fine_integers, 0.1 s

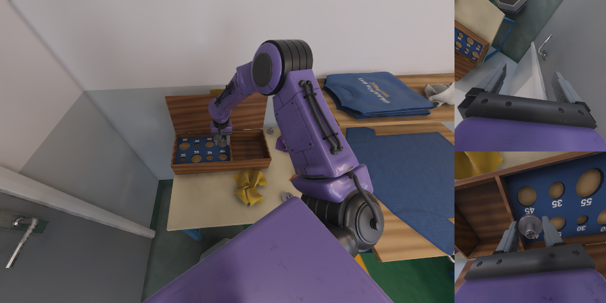R 549 -273 135, -1 0 -100, 46 89 -1, 48. L 471 351 616, 0 0 -100, 0 100 0, 94. Base. Head -31 54. Camera 113 -38 739, 50 -30 -81, -52 -85 0
54857,-27321,13459,-7408,-30472,66,4830,47077,35100,61619,7,31411,11,9400,0,0,0,-5478,9483

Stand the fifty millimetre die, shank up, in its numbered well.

58364,-25247,13542,-7297,-30525,-58,3816,47054,35090,61625,7,31413,1,9400,-2,1,4,-5470,9483
